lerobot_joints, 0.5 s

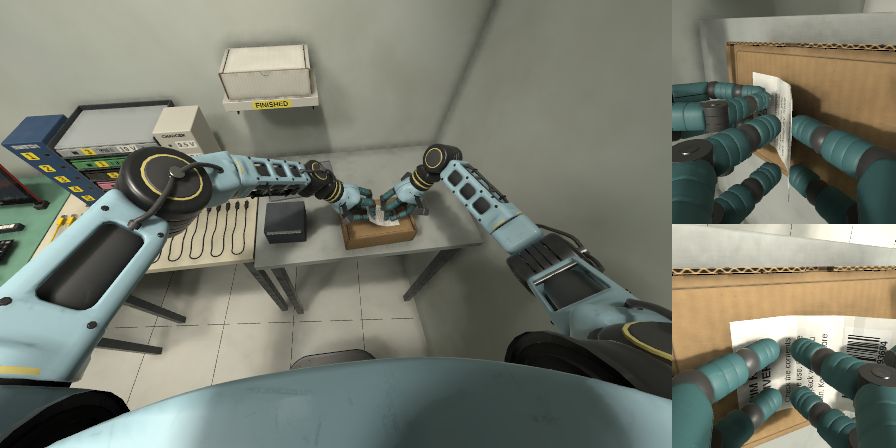R joints 36 35 -36 71 70 -83 -78, 522 -220 882, -2 42 -91, -5 91 42, 6, tips 19 -10 131, 19 12 131, -19 12 131, -19 -9 130. L joints 86 -6 -136 54 0 27 93, 519 -149 912, 4 -70 -71, -3 71 -70, 4, tips 18 11 130, 19 -10 131, -19 -9 131, -19 10 130. Torso joints 793. Base. Head -7 57. Camera 120 -9 1480, 53 -6 -84, -12 -99 0
{"right_j1.pos": 36.5, "right_j2.pos": 34.5, "right_j3.pos": -36.4, "right_j4.pos": 71.4, "right_j5.pos": 70.2, "right_j6.pos": -83.3, "right_j7.pos": -78.1, "right_grip.pos": 6, "right_thumb_x.pos": 18.7, "right_thumb_y.pos": -10.4, "right_thumb_z.pos": 130.9, "right_index_x.pos": 18.6, "right_index_y.pos": 12.0, "right_index_z.pos": 131.4, "right_middle_x.pos": -18.6, "right_middle_y.pos": 12.1, "right_middle_z.pos": 131.3, "right_ring_x.pos": -18.6, "right_ring_y.pos": -9.4, "right_ring_z.pos": 130.2, "left_j1.pos": 86.3, "left_j2.pos": -6.1, "left_j3.pos": -135.7, "left_j4.pos": 54.0, "left_j5.pos": 0.2, "left_j6.pos": 27.0, "left_j7.pos": 93.4, "left_grip.pos": 4, "left_thumb_x.pos": 18.3, "left_thumb_y.pos": 11.0, "left_thumb_z.pos": 130.5, "left_index_x.pos": 18.6, "left_index_y.pos": -9.7, "left_index_z.pos": 130.8, "left_middle_x.pos": -18.6, "left_middle_y.pos": -9.4, "left_middle_z.pos": 131.4, "left_ring_x.pos": -18.6, "left_ring_y.pos": 10.2, "left_ring_z.pos": 130.3, "t1.pos": 793.3, "forward.pos": 0.0, "left.pos": 0.0, "turn_left.pos": 0.0, "pan.pos": -6.7, "tilt.pos": 57.4}

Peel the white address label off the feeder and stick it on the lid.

{"right_j1.pos": 36.3, "right_j2.pos": 34.1, "right_j3.pos": -36.6, "right_j4.pos": 70.6, "right_j5.pos": 70.0, "right_j6.pos": -82.9, "right_j7.pos": -78.4, "right_grip.pos": 13, "right_thumb_x.pos": 18.7, "right_thumb_y.pos": -20.4, "right_thumb_z.pos": 133.4, "right_index_x.pos": 18.6, "right_index_y.pos": 11.9, "right_index_z.pos": 131.4, "right_middle_x.pos": -18.6, "right_middle_y.pos": 12.7, "right_middle_z.pos": 131.1, "right_ring_x.pos": -18.6, "right_ring_y.pos": -24.8, "right_ring_z.pos": 135.0, "left_j1.pos": 86.3, "left_j2.pos": -6.1, "left_j3.pos": -135.6, "left_j4.pos": 53.9, "left_j5.pos": 0.3, "left_j6.pos": 27.3, "left_j7.pos": 93.4, "left_grip.pos": 66, "left_thumb_x.pos": 19.2, "left_thumb_y.pos": 54.1, "left_thumb_z.pos": 127.4, "left_index_x.pos": 18.6, "left_index_y.pos": -36.6, "left_index_z.pos": 130.8, "left_middle_x.pos": -18.6, "left_middle_y.pos": -37.4, "left_middle_z.pos": 130.4, "left_ring_x.pos": -18.6, "left_ring_y.pos": 55.0, "left_ring_z.pos": 127.0, "t1.pos": 792.8, "forward.pos": 0.0, "left.pos": 0.0, "turn_left.pos": 0.0, "pan.pos": -6.7, "tilt.pos": 57.4}
